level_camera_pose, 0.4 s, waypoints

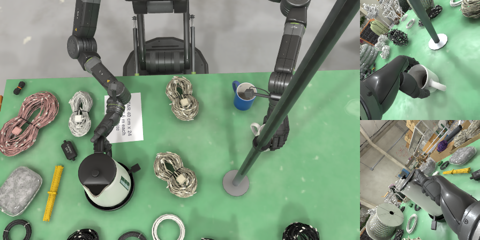R -225 1088 366, 48 -3 -88, -88 -2 -48, 0, tips 64 96 80, 22 59 88, 5 61 93, -12 56 88, -30 61 87. L 311 1173 448, 0 100 0, -3 0 100, 74, tips 15 -3 125, 21 -92 126, 4 -93 125, -12 -91 122, -27 -93 108. Camera 1250, 0 92 40, 100 1 0
R444772342548497412412498452000t500500500i500500500m500500500r500500500l500500500 L578793362500600500497500600074t500500500i500500500m500500500r500500500l500500500

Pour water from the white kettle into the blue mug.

R444772342548497412412499452000t501500499i500499499m500489481r500498497 L578793362500600500497500600055t502464495i499519499m500511499r500505500l500504501
